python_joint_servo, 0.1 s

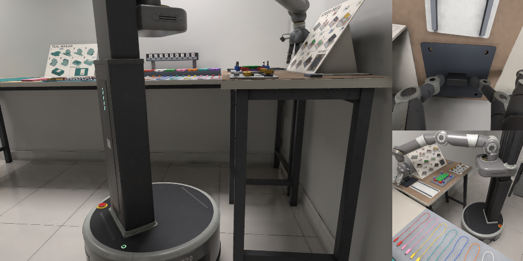R joints 10 77 22 34 -49 78 -73, 855 -72 885, 10 -7 -99, 57 82 0, 56, tips 0 -41 176, 30 125 157, 0 38 178, -30 124 157. Torso joints 816. Base. Camera -380 -998 909, 51 82 -26, 85 -53 -2
arm.servo_j([0.179, 1.347, 0.381, 0.591, -0.855, 1.353, -1.280])
arm.gripper.move(0.056)
arm.move_thumb(0.000, -0.041, 0.176)
arm.move_index(0.030, 0.125, 0.157)
arm.move_middle(0.000, 0.038, 0.178)
arm.move_ring(-0.030, 0.124, 0.157)
torso.move(0.816)
base.move(0.000, 0.000, 0.000)

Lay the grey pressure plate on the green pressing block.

arm.servo_j([0.178, 1.345, 0.381, 0.593, -0.855, 1.351, -1.277])
arm.move_thumb(0.000, -0.040, 0.176)
arm.move_middle(0.000, 0.039, 0.178)
arm.move_ring(-0.030, 0.125, 0.157)
